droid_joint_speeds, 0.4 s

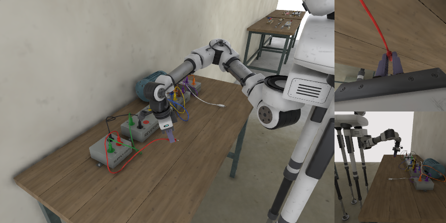R joints 38 109 -95 119 -65 89 38, 586 119 84, -21 -18 -96, 64 -77 0, 12. Torso joints 598. Base. Camera 229 742 646, 44 -73 -52, -85 -52 0

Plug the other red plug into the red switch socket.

[0.43, -0.06, 0.45, 0.17, -0.27, -0.13, 0.23, 1.00, 0.002, 0.000, 0.000, 0.000]
